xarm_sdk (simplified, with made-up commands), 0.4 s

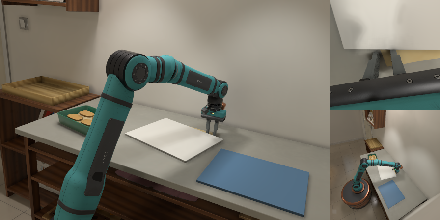R 783 -275 16, 0 0 -100, 6 100 0, 24. Camera -574 -574 600, 87 35 -33, 40 -92 7
arm.set_servo_cartesian([782.6, -275.2, 16.5, -180.0, 0.0, 176.6])
arm.set_gripper_position(189)

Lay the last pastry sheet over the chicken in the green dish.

arm.set_servo_cartesian([751.4, -273.3, 15.9, -179.9, 0.1, 176.6])
arm.set_gripper_position(190)
